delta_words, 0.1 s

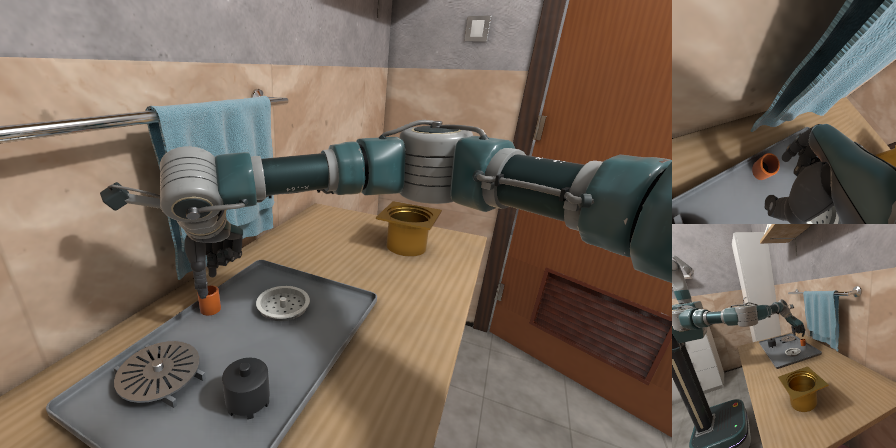R -209 333 518, -6 100 -4, -8 3 100, 31, tips 15 15 125, 15 78 125, 6 44 74, -10 40 66, -22 39 60. Base. Camera 418, 1 40 92, 100 -2 0

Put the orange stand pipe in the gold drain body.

R left 2 down 13 away 13 tipaway 3 cw 3 tipright 2 open 1t500500500i500500500m500500500r500500500l500500500 B500500500
